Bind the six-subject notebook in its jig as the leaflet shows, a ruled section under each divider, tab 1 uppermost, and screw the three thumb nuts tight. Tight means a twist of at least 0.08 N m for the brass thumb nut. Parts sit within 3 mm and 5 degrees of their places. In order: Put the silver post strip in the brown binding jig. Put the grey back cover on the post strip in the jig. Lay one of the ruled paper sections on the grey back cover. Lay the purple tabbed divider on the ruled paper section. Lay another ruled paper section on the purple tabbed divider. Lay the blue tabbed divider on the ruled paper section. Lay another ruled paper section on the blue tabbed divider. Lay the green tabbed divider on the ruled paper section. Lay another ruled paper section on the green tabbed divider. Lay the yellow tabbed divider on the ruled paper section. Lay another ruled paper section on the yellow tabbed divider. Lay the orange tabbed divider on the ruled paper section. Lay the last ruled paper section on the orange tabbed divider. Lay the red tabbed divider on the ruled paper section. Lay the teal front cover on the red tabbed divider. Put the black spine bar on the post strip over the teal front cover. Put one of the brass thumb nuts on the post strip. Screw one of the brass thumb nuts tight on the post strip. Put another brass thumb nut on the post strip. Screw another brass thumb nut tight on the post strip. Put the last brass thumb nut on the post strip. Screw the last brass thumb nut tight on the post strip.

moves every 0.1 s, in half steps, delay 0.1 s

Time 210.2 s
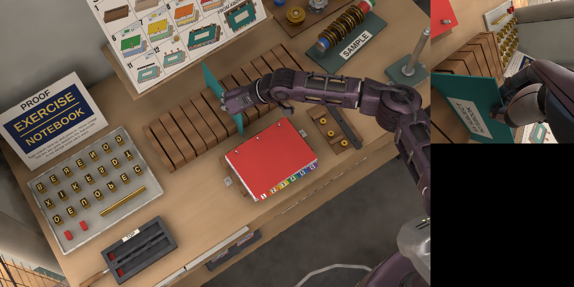C567 R487814408467579552416500446000t513532605i521545606m505545605r492534555l482533549e583772379

Rt503528485i496487493m499489492r500500497l501500498
Rt505535477i496482490m499484489
Rt505533479i496482490
Rr500500498l500500498
Ri496481490r500500498
Rr500500498l500500498
hold
R500498497500500500500r500500498l500501498
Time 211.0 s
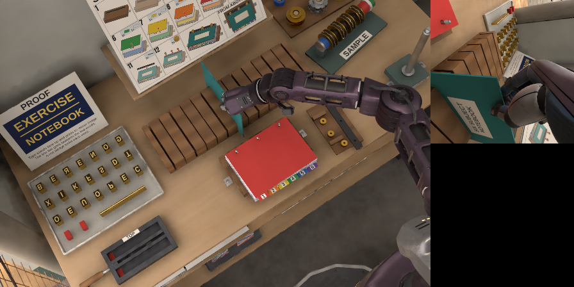C567 R487814408467579552416500446000t513535603i519544605m504544604r492534551l482533546e583772379

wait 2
Rt505532480r500501498l500501499
R500494497
R500490497
R500480497
R500458497
R500432497m499485491r500501499l500500499
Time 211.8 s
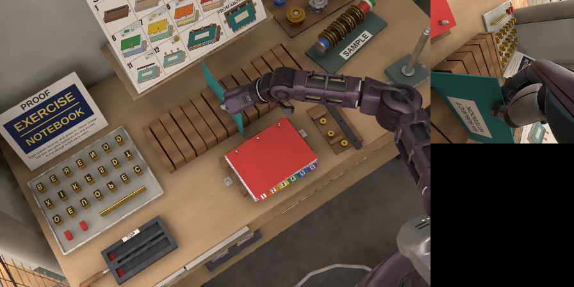C567 R487813408467579552416500446000t513535603i519544605m504544604r492535548l482535543e583771379

R500404497
R500384497
R499372496
R499372496e497434505
R501380494503498500500e495436504
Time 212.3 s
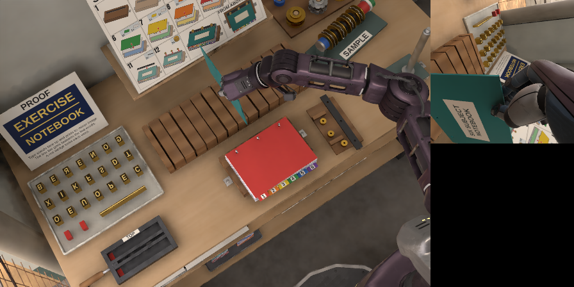C567 R487791408467579552416500446000t513535603i520544605m506544604r492536547l481535542e583761381

R505392491507494499500
R516424482516486498500
R527458473526480494500
R534484468532474492500
R535494467534472491500
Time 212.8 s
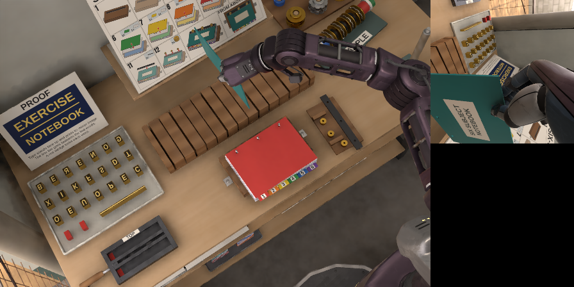C567 R489771406465576555419505441000t513535603i520544605m506544604r492536547l481535542e585750382

R535502467534472491500
R535506467535472493500
R535508467535472493500
R535510467535472493500
R535512467532474492500
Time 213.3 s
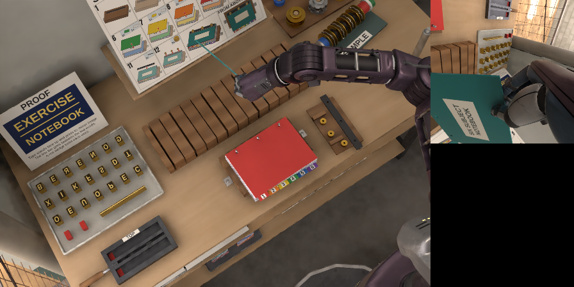C567 R497770399455561565434527430000t513535603i520544605m506544604r492536547l481535542e595750383

R535516467532474492500
R534518468534472491500
R534520468535472493500e542502498
R534522468535472493500m498484490e540498496
R536526469533472494500
